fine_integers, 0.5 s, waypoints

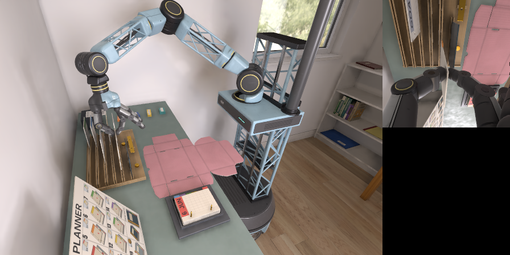R 760 85 218, -11 9 -99, -99 -3 11, 0, tips 0 -11 175, 30 113 166, 0 9 177, -30 113 166. Base. Camera 728 865 717, -31 -78 -55, -94 35 3
76045,8533,21798,22311,-21866,-2227,0,0,-1072,17519,3035,11279,16634,0,878,17733,-3034,11301,16617,0,0,0

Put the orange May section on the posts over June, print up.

73740,8491,32258,22294,-21840,-2270,44,0,677,16654,3034,9735,17501,0,-1727,16335,-3034,9758,17583,1,1,0
